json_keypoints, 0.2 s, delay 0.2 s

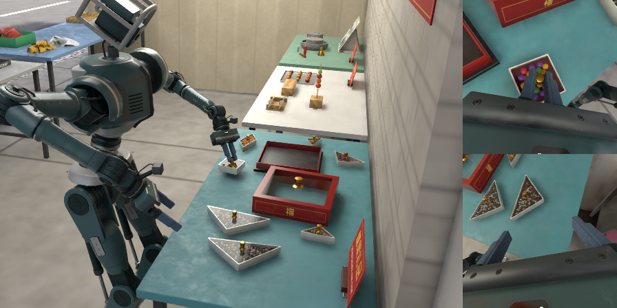R 388 -439 207, 63 33 -70, 47 -88 1, 110. L 394 265 69, 46 -49 -74, -73 -69 1, 15. Base. Camera 782 -1527 903, -20 89 -41, 97 23 3
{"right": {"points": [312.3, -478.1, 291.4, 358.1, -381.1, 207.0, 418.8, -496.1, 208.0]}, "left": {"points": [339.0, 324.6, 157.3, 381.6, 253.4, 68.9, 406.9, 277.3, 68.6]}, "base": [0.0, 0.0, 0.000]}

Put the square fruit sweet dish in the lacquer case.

{"right": {"points": [312.2, -478.2, 291.3, 358.0, -381.2, 206.9, 418.7, -496.2, 207.9]}, "left": {"points": [376.5, 337.7, 202.1, 437.8, 282.6, 114.3, 449.1, 299.1, 114.2]}, "base": [-0.2, -0.1, 0.000]}
